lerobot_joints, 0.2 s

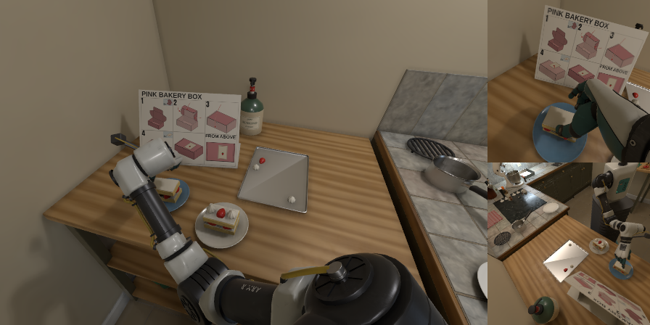R joints 37 -8 93 -28 -83 57, 627 -231 984, 39 20 -90, 57 -82 7, 44, tips 15 6 125, 15 87 126, 6 43 74, -10 40 66, -21 39 59. Torso joints 335. Base. Head -45 37. Camera 76 -63 1446, 54 -56 -63, -70 -71 3
{"j1.pos": 37.1, "j2.pos": -8.1, "j3.pos": 92.6, "j4.pos": -27.9, "j5.pos": -83.4, "j6.pos": 57.2, "grip.pos": 45, "thumb_x.pos": 15.1, "thumb_y.pos": 6.5, "thumb_z.pos": 124.8, "index_x.pos": 14.7, "index_y.pos": 87.0, "index_z.pos": 125.8, "middle_x.pos": 6.1, "middle_y.pos": 43.1, "middle_z.pos": 73.9, "ring_x.pos": -9.7, "ring_y.pos": 40.0, "ring_z.pos": 65.9, "little_x.pos": -21.5, "little_y.pos": 38.9, "little_z.pos": 59.2, "t1.pos": 334.9, "forward.pos": 0.0, "left.pos": 0.0, "turn_left.pos": 0.0, "pan.pos": -44.6, "tilt.pos": 37.5}

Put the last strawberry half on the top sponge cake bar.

{"j1.pos": 37.4, "j2.pos": -8.1, "j3.pos": 92.7, "j4.pos": -27.8, "j5.pos": -83.8, "j6.pos": 57.0, "grip.pos": 45, "thumb_x.pos": 15.0, "thumb_y.pos": 6.4, "thumb_z.pos": 124.8, "index_x.pos": 14.7, "index_y.pos": 87.0, "index_z.pos": 125.8, "middle_x.pos": 6.0, "middle_y.pos": 43.3, "middle_z.pos": 73.4, "ring_x.pos": -9.7, "ring_y.pos": 40.0, "ring_z.pos": 65.9, "little_x.pos": -21.3, "little_y.pos": 38.9, "little_z.pos": 59.2, "t1.pos": 334.8, "forward.pos": 0.0, "left.pos": 0.1, "turn_left.pos": 0.0, "pan.pos": -44.5, "tilt.pos": 37.4}
